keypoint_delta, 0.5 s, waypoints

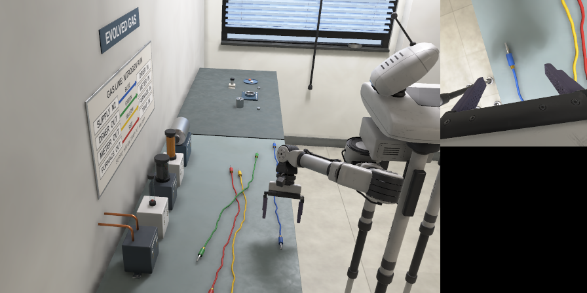R 238 884 1177, -9 90 -43, -99 -2 16, 110. Base. Camera 1812, 1 46 89, 100 -2 0

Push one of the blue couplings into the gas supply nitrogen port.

R501501496500497496500497494 B500500500
